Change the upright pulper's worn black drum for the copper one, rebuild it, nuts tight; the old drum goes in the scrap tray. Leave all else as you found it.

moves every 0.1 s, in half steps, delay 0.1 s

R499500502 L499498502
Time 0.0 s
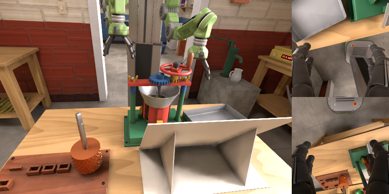C530 R470552446500600500599500487126t518426647i518574647m482574647r482426647e450517515 L565570430500600500401500513126t518574647i518426647m482426647r482574647e547527502

hold
hold
hold
R500498502
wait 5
R499494502 L500494502
R499482502e500482500 L500480502e500482500
R499470502e500470500 L500470502e500470500
R500468502e500470500 L499470502e500470500
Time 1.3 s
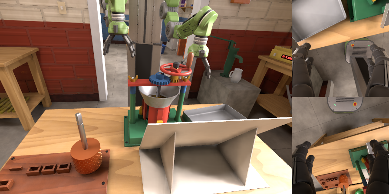C530 R469550446500600500599500487126t518426647i518574647m482574647r482426647e450516515 L565567430500600500401500513126t518574647i518426647m482426647r482574647e547526502

R500482502e500484500 L499482502e500482500
hold
hold
hold
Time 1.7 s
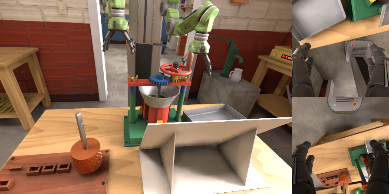C530 R470547446500600500599500487126t518426647i518574647m482574647r482426647e450512515 L565565430500600500401500513126t518574647i518426647m482426647r482574647e547521502

hold
R499498504
B504498507
B514495521
B526492539
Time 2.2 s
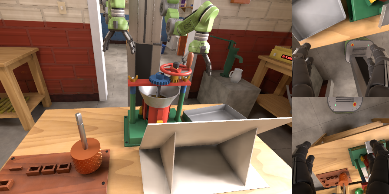C530 R470547445500600500599500488126t518426647i518574647m482574647r482426647e450512514 L566564430500600500401500512126t518574647i518426647m482426647r482574647e547521502

B536489553
B541488560
B540488559
B534490551
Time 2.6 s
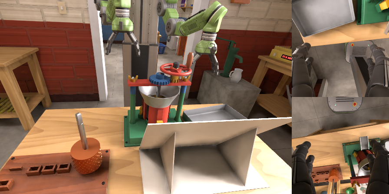C530 R478546429500600500600500502126t518426647i518574647m482574647r482426647e448512494 L575564428500600500400500498126t518574647i518426647m482426647r482574647e546521496

B525492538
B512496519
hold
hold
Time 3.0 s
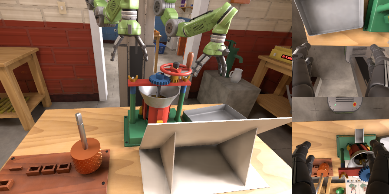C530 R486547415500600501599500514126t518426647i518574647m482574647r482426647e448512478 L583565425500600501401500486126t518574647i518426647m482426647r482574647e546521491

hold
hold
hold
L499502494
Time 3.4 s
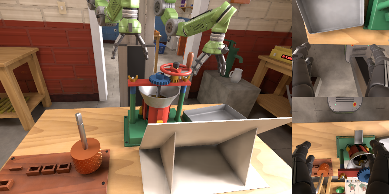C530 R486546418500600500599500513126t518426647i518574647m482574647r482426647e449512478 L583564427500600500401500487126t518574647i518426647m482426647r482574647e546521491

hold
hold
hold
R492498492500484500500t500504500i500496500m500496500r500504500 L506504482491498498500t500496500i500504500m500504500r500496500
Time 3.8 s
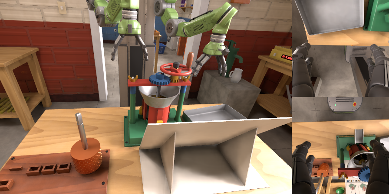C530 R486547416500600500599500513126t518426647i518574647m482574647r482426647e449512478 L583565426500600500401500487126t518574647i518426647m482426647r482574647e546521491

R486500475500468500500t500509500i500491500m500491500r500509500 L516510455481494498500t500490500i500510500m500510500r500490500
R483500465500462500500t500512500i500489500m500489500r500511500 L527514430470490497500t500488500i500512500m500512500r500488500
R484500467500462500500t500510500i500489500m500489500r500511500e506500480 L532518416464488496500t500490500i500511500m500511500r500489500e504516493
R482500469500462500500t500507500i500489500m500489500r500511500 L536514407458488496500t500493500i500511500m500511500r500489500
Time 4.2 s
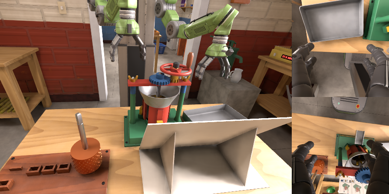C530 R484547412500600500595500532113t518435647i518565647m482565647r482435647e449510476 L586567417501599488402499483112t518564647i518436647m482436647r482564647e548525489

R481498472498462500500t500505500i500489500m500489500r500511500e502496489 L538504407454488495500t500495500i500511500m500511500r500489500e511540485
R481496474498462500500t500505500i500489500m500489500r500511500e504500481 L538488407451488493500t500495500i500511500m500511500r500489500e506532492
R483498473500462500500t500506500i500489500m500489500r500511500 L536476407449488494500t500494500i500511500m500511500r500489500
R484496469498464500500t500507500i500489500m500489500r500511500 L537460411449488494500t500493500i500511500m500511500r500489500
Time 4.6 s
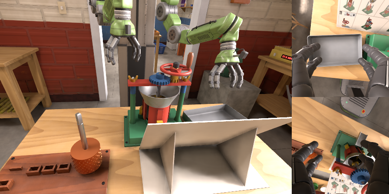C530 R480547405500600500582500558091t518444647i518551647m482551647r482449647e450510471 L594568396507591458403495475090t518556647i518449647m482449647r482551647e550530486

R485498471498464500500t500508500i500489500m500489500r500511500 L536450416449490494500t500492500i500511500m500511500r500489500
R487494470500462500500t500509500i500489500m500489500r500511500 L535440420449490494500t500491500i500512500m500512500r500488500
R491492469500462500500t500509500i500488500m500488500r500512500 L531434423449492494500t500491500i500512500m500512500r500488500
R495490470498462500500t500509500i500494500m500494500r500506500 L529426430449492494500t500491500i500512500m500512500r500488500
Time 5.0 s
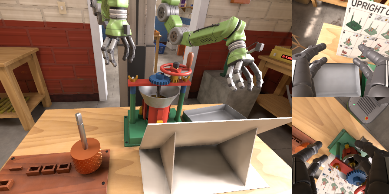C530 R477546398500600500562500578068t518454647i518538647m482538647r482462647e451508466 L602558376514570430405489470067t518546647i518462647m482462647r482538647e552532483

R495488470498462500500t500510500i500494500m500494500r500506500 L528420436449492494500t500490500i500506500m500506500r500494500
R497486470500462500500t500512500i500496500m500496500r500504500 L526412445447492494500t500488500i500506500m500506500r500494500
R499484469500462498500t500505499i500490498m500490498r500510498 L522406454448494496500t500488500
R499484469498464499500t500520493i500468488m500468488r500532488 L518400465450496495500t500495498i500511497m500511497r500489497
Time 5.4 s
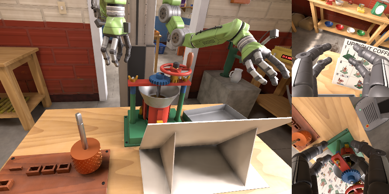C530 R477544391499600501538500593047t518467647i518530647m482530647r482470647e452504461 L609541361521540411406482470044t518533647i518473647m482473647r482527647e554533480

R497486470498464500500t500504499i500496499m500496499r500504499 L516396474450496495500t500481493i500530488m500530488r500470488
R497486470500462500500t500499501i500510502m500510502r500490502 L516394482450496495500t500495499i500505499m500505499r500495499
R497486470500462500500t500493503 L518396488450494497500t500501502i500490503m500490503r500510503
R499486469498462500500i500509502m500509502r500491502 L526396496451490501500
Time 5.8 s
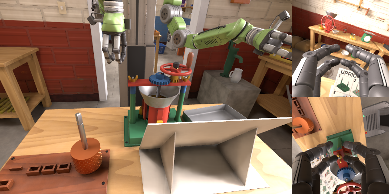C530 R476541384500600500510500599027t518475645i518519644m482519644r482481644e454500455 L613518354524505403407475475008t518517643i518493641m482493641r482508641e556534477

R497486472498466499500 L533400502452486505500
R498490484498478499500 L548410513454480513500
Re502508489 L561424525457474518500t500501500
L567440533464470523500
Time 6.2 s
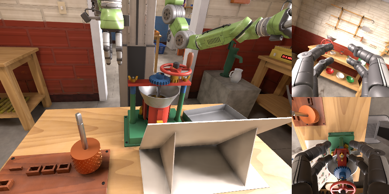C530 R477539378500600500487500599039t518472646i518527646m482527646r482473646e455496450 L621497354535474410411462477031t518524647i518476646m482476646r482524646e559534473

L566452536469468526500
R497498503 L562462535476470528500
L554478530481474531500
L543496519489478531500
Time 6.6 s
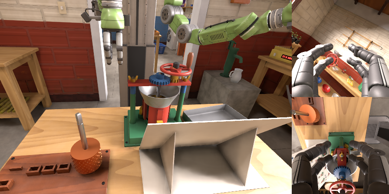C530 R477539378500600499486501599039t518472646i518528646m482528646r482472646e455498450 L637486361559464428426440470032t518525646i518476646m482476646r482524646e560524471

L530512507498482533500
L518528496506488534500
L508542490513494536500
L498558484517498539500e499436488
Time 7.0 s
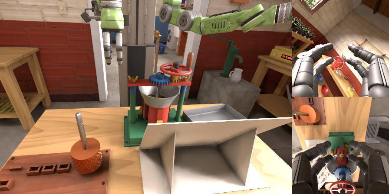C530 R477539378500600499486501599039t518472646i518528646m482528646r482472646e455498449 L645489363575477437446424464032t518525646i518476646m482476646r482524646e559509469

L488570476523500544500
L476578475528502547500e501448479
Re501504498 L466578479531504546500e501464479
Re501504496 L451572483531506546500e499472480
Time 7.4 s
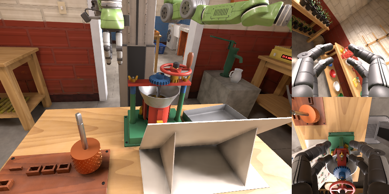C530 R477539378500600499486501599039t518472646i518528646m482528646r482472646e455497450 L644505359577511437472418451032t518525646i518476646m482476646r482524646e559496467

R499498502 L438564490531504546500e497482480
L426560499533504546500e497490478
L415552504535506545500e496492476
Re501498496 L408546509537506545500e497498472
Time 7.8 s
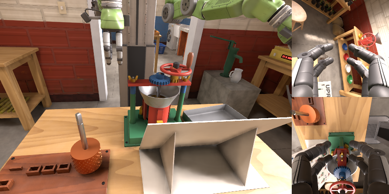C530 R477539378500600499486501599039t518472646i518528646m482528646r482472646e455498450 L631521356565550442497426433032t518525646i518476646m482476646r482524646e558492463

L405544514537504543500
L402530519536504539500
L401518525535506537500
L399504532533506533500
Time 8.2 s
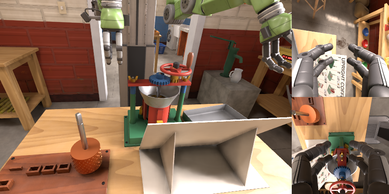C530 R477538378500600499486501599039t518472646i518528646m482528646r482472646e455498450 L610531359542580457513448416032t518525646i518476646m482476646r482524646e557489458

L400494538532506530500
L403484541531506528500
L403480543530508524500
L407476542528508522500
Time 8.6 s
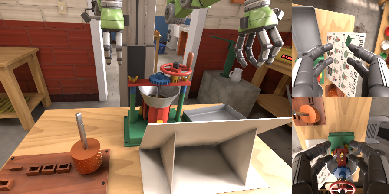C530 R476539378500600499486501599039t518472646i518528646m482528646r482472646e455498450 L587532366520595476518473405032t518525646i518476646m482476646r482524646e554484455

L411478542528506522500
L420478537525506519500
L436482532520504514500
L462490521512502509500
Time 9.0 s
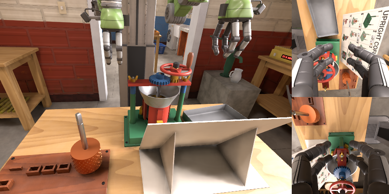C530 R476539378500600499486501599039t518472646i518528646m482528646r482472646e455498450 L567527375504600494514494401032t518525646i518476646m482476646r482524646e550482453

hold
hold
hold
L500498502
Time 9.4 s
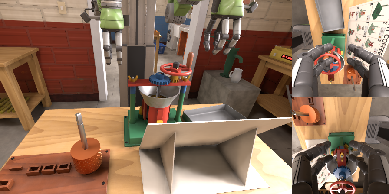C530 R476539378500600499486501599039t518472646i518528646m482528646r482472646e455498450 L562526377500600499513499401032t518525646i518476646m482476646r482524646e549481452

hold
hold
R497498505
hold
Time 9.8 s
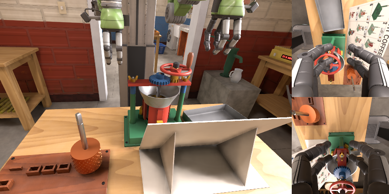C530 R476539378500600499486501599039t518472646i518528646m482528646r482472646e455498450 L562526377500600500514500401032t518525646i518476646m482476646r482524646e549481452

hold
hold
Re501498496 L480498509e492514500
L452498515
L427500521
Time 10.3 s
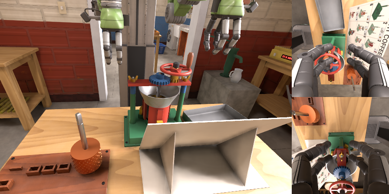C530 R476539378500600499486501599039t518472646i518528646m482528646r482472646e454498450 L561526378500600499514500401032t518525646i518476646m482476646r482524646e549482453

R499496502500500500500 L409498525
L404500529
L410500527
R499500502 L427506521
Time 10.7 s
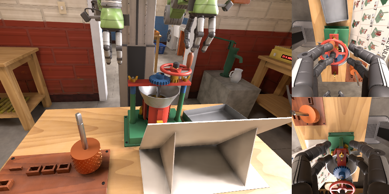C530 R476538378500600500486500599039t518472646i518528646m482528646r482472646e455497450 L543526383500600499514499401032t518525646i518476646m482476646r482524646e542487457

L444514517
L462526513
L477536507
L489546505
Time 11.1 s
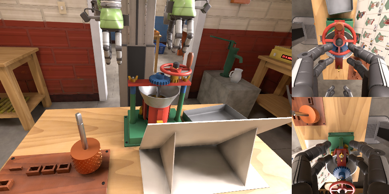C530 R476538378500600500486500599039t518472646i518528646m482528646r482472646e455498450 L530529386500600499514499401032t518525646i518476646m482476646r482524646e537492459

L497552505
L501548504
L500540502
L499522502
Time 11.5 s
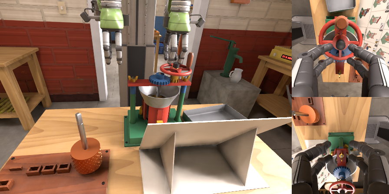C530 R476538378500600500486500599039t518472646i518528646m482528646r482472646e455498450 L529540386500600500514500401032t518525646i518476646m482476646r482524646e537499460

hold
hold
L500498502
Lt500498500i500502500m500502500r500498500
L500498502t500495500i500504500m500504500r500496500
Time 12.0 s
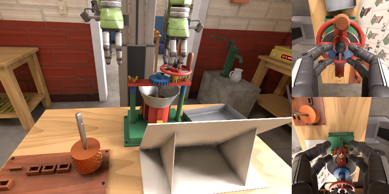C530 R476538378500600500486500599039t518472646i518528646m482528646r482472646e455498450 L528543386500600500514500401032t518525646i518476646m482476646r482524646e537502461

Li500504500m500504500r500496500
Lt500495500i500504500m500504500r500496500
L499500502t500495500i500504500m500504500r500496500
Lt500495500i500504500m500504500r500496500
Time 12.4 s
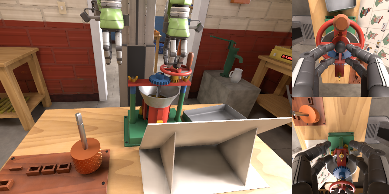C530 R476538378500600500486500599039t518472646i518528646m482528646r482472646e455498450 L529543386500600500514500401022t518519647i518480646m482481646r482519646e537502460

Lt500501500i500499500m500504500r500496500
Lt500501500m500504500r500496500
Lm500504500r500496500
Lm500504500r500496500
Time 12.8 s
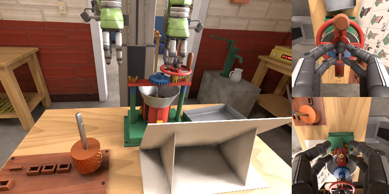C530 R476538378500600500486500599039t518472646i518528646m482528646r482472646e455498450 L528543386500600500514500401023t518519647i518480647m482485646r482515646e537502460

Lm500504500r500496500
L501498504m500504500r500496500
Lm500505500r500495500
Lm500505500r500495500
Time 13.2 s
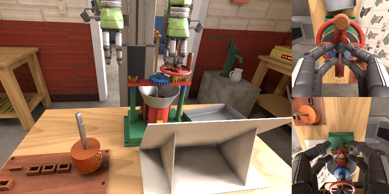C530 R476538378500600500486500599039t518472646i518528646m482528646r482472646e455498450 L528543386500600500514500401023t518519647i518480647m482490646r482510646e537502461

L499498504m500505500r500495500
Lt500490497i500512496m500511495r500489495
Lt500472486i500537480m500534476r500466476
Lt500459472i500551460m500548453r500452453
